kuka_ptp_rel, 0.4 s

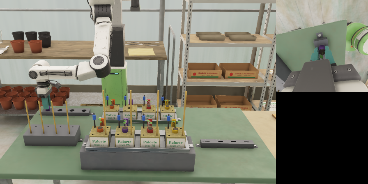R joints -12 55 100 100 -54 -88 -2, 585 -301 50, 0 0 -100, -100 0 0, 23. Torso joints 583. Base. Camera 1903 263 738, -91 -3 -41, -4 100 0

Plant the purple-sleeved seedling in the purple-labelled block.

PTP_REL {A1 -2.85, A2 3.56, A3 -3.29, A4 8.01, A5 -4.36, A6 -6.11, A7 -2.10}
GRIP(21.3)
